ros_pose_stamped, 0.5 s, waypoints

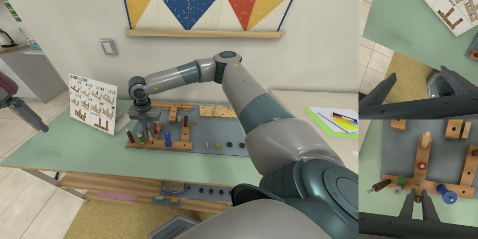R 547 -93 108, 0 0 -100, -54 -84 0, 19. L 632 336 252, 0 0 -100, 0 -100 0, 128. Base. Head -28 43. Camera 126 -38 585, 64 -34 -69, -47 -88 0
right_pose: {position: {x: 0.5465, y: -0.0928, z: 0.1084}, orientation: {x: -0.960, y: 0.279, z: 0.000, w: 0.001}}
right_gripper: {position: 0.0187}
left_pose: {position: {x: 0.6317, y: 0.3365, z: 0.2515}, orientation: {x: 1.000, y: 0.001, z: -0.001, w: 0.001}}
left_gripper: {position: 0.1280}
base: {forward: 0.0000, left: 0.0000, turn_left: 0.000}
head: {pan: -0.488, tilt: 0.756}

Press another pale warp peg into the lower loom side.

right_pose: {position: {x: 0.5475, y: -0.0938, z: 0.0920}, orientation: {x: -0.960, y: 0.279, z: 0.000, w: 0.001}}
right_gripper: {position: 0.0000}
left_pose: {position: {x: 0.6318, y: 0.3364, z: 0.2515}, orientation: {x: 1.000, y: 0.001, z: -0.001, w: 0.000}}
